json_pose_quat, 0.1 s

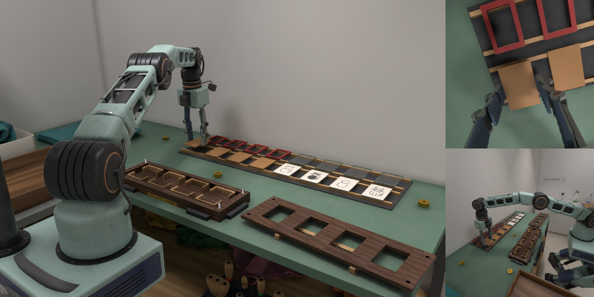R 666 311 54, 5 1 -100, 0 -100 -1, 55. Base. Camera -336 -601 512, 73 58 -35, 61 -79 -3
{"arm": {"position": [0.666, 0.311, 0.054], "rotation": [0.003, -1.000, 0.002, -0.026], "gripper": 0.055}, "base": [0.000, 0.000, 0.000]}

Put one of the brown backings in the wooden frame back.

{"arm": {"position": [0.635, 0.308, 0.076], "rotation": [0.002, -1.000, 0.002, -0.026], "gripper": 0.048}}
